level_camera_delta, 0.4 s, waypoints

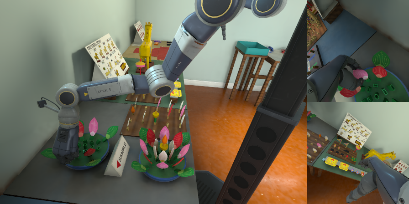R 385 204 1110, 0 100 0, -95 0 33, 96, tips 15 -12 123, 21 106 124, 4 106 125, -13 107 122, -28 104 102. L -278 518 446, 5 93 35, 21 -36 91, 19, tips 15 -30 124, 24 -64 126, 7 -64 126, -10 -40 66, -22 -39 59. Base. Camera 604, 3 53 85, 100 -5 0

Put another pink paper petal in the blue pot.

R500500500500500500500t500500500 L511445493498505501501t500501500i500499500m500500500r500500500l500500500 B500500500
